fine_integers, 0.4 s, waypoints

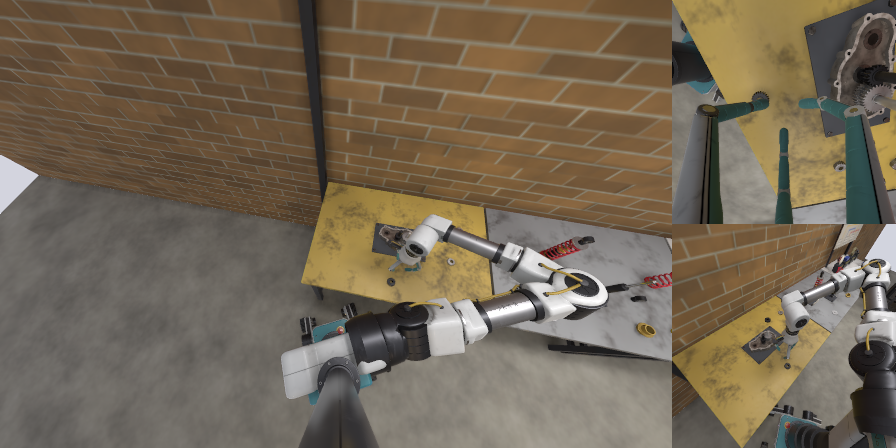R 262 -365 107, 1 0 -100, 27 -96 1, 52, tips 0 -33 199, 28 16 199, -28 16 199. Base. Camera 70 -28 1071, 43 -12 -89, -27 -96 -1
26168,-36542,10671,31074,4245,100,5221,0,-3283,19911,2820,1615,19939,-2792,1603,19940,0,0,0

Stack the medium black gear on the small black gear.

21942,-33180,4855,31377,1619,121,5280,0,-3295,19911,2836,1685,19951,-2817,1628,19946,-12,-13,1
